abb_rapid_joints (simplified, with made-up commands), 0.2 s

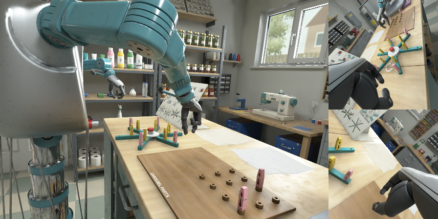R joints 70 78 -91 116 46 -47 55, 433 -363 105, -4 0 -100, 100 2 -4, 14, tips 15 27 125, 15 67 125, 6 44 74. L joints 52 60 -61 126 71 -59 0, 377 164 154, 0 0 -100, -50 87 0, 6, tips 17 -31 107, 18 -62 108, 6 -44 74. Torso joints 433. Base. Camera -95 -855 316, 62 76 -19, 78 -62 5
T_ROB_R: MoveAbsJ [69.9,78.4,-90.5,116.4,46.0,-47.0,54.5], v10, fine, tool0;
T_ROB_R: g_MoveTo 13.6;
T_ROB_R: Set_thumb [15.4,26.9,124.8];
T_ROB_R: Set_index [14.9,67.1,125.3];
T_ROB_R: Set_middle [6.2,43.9,74.4];
T_ROB_L: MoveAbsJ [52.1,60.1,-60.6,126.3,70.6,-58.6,0.2], v10, fine, tool0;
T_ROB_L: g_MoveTo 6.4;
T_ROB_L: Set_thumb [17.1,-31.5,106.7];
T_ROB_L: Set_index [18.0,-62.3,107.7];
T_ROB_L: Set_middle [6.4,-43.5,73.7];
Set_torso [432.7];
Set_base [0.0,0.0,0.0];

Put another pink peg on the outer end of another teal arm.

T_ROB_R: MoveAbsJ [68.7,83.3,-90.0,111.1,50.5,-41.4,48.7], v300, fine, tool0;
T_ROB_R: g_MoveTo 13.3;
T_ROB_R: Set_thumb [15.6,27.0,124.8];
T_ROB_R: Set_index [14.7,66.9,125.2];
T_ROB_R: Set_middle [6.1,43.8,74.5];
T_ROB_L: MoveAbsJ [52.1,60.1,-60.7,126.3,70.5,-58.7,0.2], v10, fine, tool0;
T_ROB_L: g_MoveTo 6.9;
T_ROB_L: Set_thumb [17.1,-31.4,106.7];
T_ROB_L: Set_index [18.0,-62.2,107.7];
T_ROB_L: Set_middle [6.4,-43.6,73.9];
Set_base [-0.1,-0.1,0.0];
